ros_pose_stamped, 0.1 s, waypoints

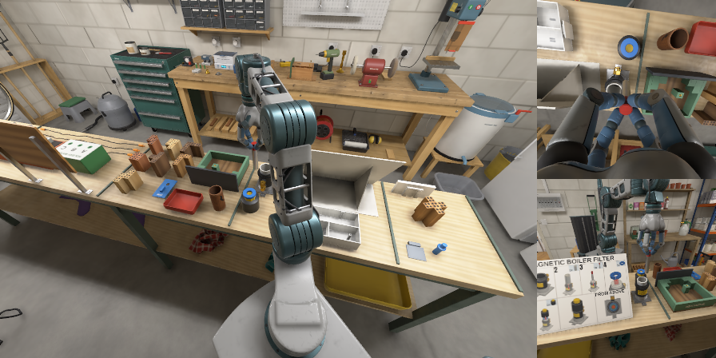R 566 -194 264, 0 0 -100, 100 4 0, 15, tips 0 -17 157, 16 0 157, 0 17 157, -19 0 156. Base. Camera 8 118 713, 58 -40 -71, -56 -83 0
pose: {position: {x: 0.5655, y: -0.1936, z: 0.2644}, orientation: {x: -0.691, y: -0.722, z: 0.000, w: 0.001}}
gripper: {position: 0.0153}
thumb: {thumb_x: 0.0000, thumb_y: -0.0170, thumb_z: 0.1566}
index: {index_x: 0.0156, index_y: 0.0000, index_z: 0.1572}
middle: {middle_x: 0.0000, middle_y: 0.0173, middle_z: 0.1572}
ring: {ring_x: -0.0189, ring_y: 0.0000, ring_z: 0.1564}
base: {forward: 0.0000, left: 0.0000, turn_left: 0.000}

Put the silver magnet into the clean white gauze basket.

pose: {position: {x: 0.5694, y: -0.2203, z: 0.2648}, orientation: {x: -0.712, y: -0.702, z: 0.000, w: 0.000}}
gripper: {position: 0.0010}
thumb: {thumb_x: 0.0000, thumb_y: 0.0015, thumb_z: 0.1457}
index: {index_x: -0.0130, index_y: 0.0000, index_z: 0.1388}
middle: {middle_x: 0.0000, middle_y: -0.0104, middle_z: 0.1393}
ring: {ring_x: 0.0089, ring_y: 0.0000, ring_z: 0.1395}
